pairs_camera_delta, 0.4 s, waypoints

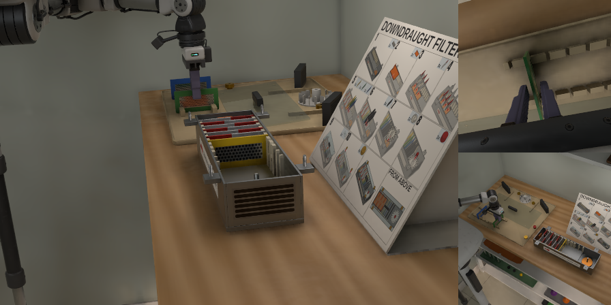R -83 -149 1733, 7 95 31, -15 -30 94, 20. Base. Camera 1232, -6 -95 -30

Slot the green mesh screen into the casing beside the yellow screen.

position x=+0 y=+0 z=+0 rotation rx=-0.2 ry=-0.1 rz=-0.2 grip=-20 | base forward=+0 left=+0 turn_left=+0.0
